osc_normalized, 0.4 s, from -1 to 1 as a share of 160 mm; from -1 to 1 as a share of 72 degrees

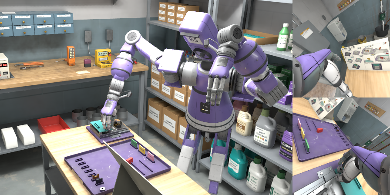R 245 -461 73, 0 0 -100, 100 1 0, 30, tips 15 25 124, 23 70 126, 6 70 125, -10 41 64. L 568 123 455, 0 0 -100, -100 0 0, 96, tips 15 12 123, 21 -106 124, 4 -106 125, -13 -107 122. Base. Camera 1639 302 834, -87 -35 -35, -39 92 4

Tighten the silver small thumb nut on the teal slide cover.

[0.006, 0.002, -0.002, 0.002, -0.004, 0.296, 0.38, 0.000, 0.000, 0.000, 0.000, 0.000, 0.000, 0.000, 0.000, 0.000, 0.000, 0.000, 0.000, 0.000, 0.000, 0.000, 0.000, 0.000, 0.000, -1.00, 0.000, 0.000, 0.000, 0.000, 0.000, 0.000, 0.000, 0.000, 0.000, 0.000, 0.000, 0.000, 0.000, 0.000, 0.000]
